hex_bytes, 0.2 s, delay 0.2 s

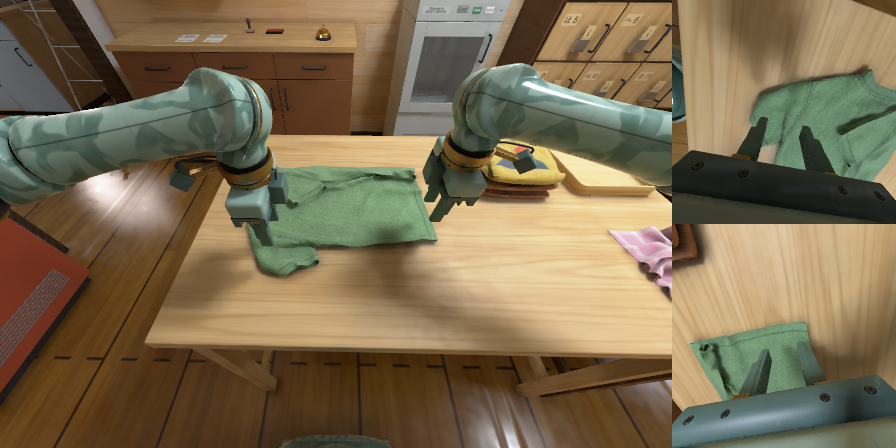R 189 343 331, -2 99 12, 1 12 -99, 37. L -117 337 275, 0 100 4, 0 -4 100, 45. Base. Head 0 50. Camera 416, 0 77 64, 100 0 0

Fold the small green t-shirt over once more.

8078338507B18007F4A9E7E17A785A800800800972800800800800800
